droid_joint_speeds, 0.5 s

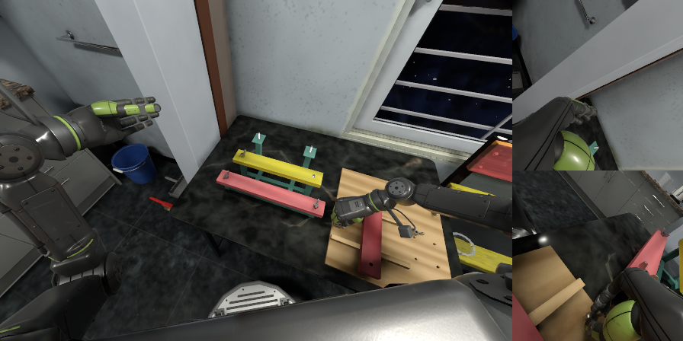R joints 34 79 -74 101 118 -41 -87, 311 -335 26, 0 0 -100, 17 98 0, 3, tips 15 32 124, 16 57 126, 7 44 69, -9 40 61, -21 39 55. L joints 30 18 9 133 50 -92 101, 476 154 433, 36 -93 -11, -84 -37 40, 96, tips 15 12 123, 21 -106 124, 4 -106 125, -13 -107 122, -28 -104 102. Torso joints 451. Base. Head -8 52. Camera 96 -12 663, 61 -9 -79, -14 -99 0

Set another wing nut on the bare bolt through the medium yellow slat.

[0.04, 0.07, 0.03, 0.09, -0.01, -0.04, 0.07, 1.00, 0.000, 0.000, 0.000, 0.000, 0.000, 0.000, 0.000, 0.000, -0.003, -0.001, 0.001, -0.003, -0.001, 0.002, -0.005, 0.00, 0.00, 0.00, 0.00, 0.00, 0.00, 0.00, 0.00, 0.000, 0.000, 0.000, 0.000, 0.000, 0.000, 0.000, 0.000, 0.000, 0.000, 0.000, 0.000, 0.000, 0.000, 0.000, 0.000, 0.000, 0.000, 0.000, 0.00, 0.00]
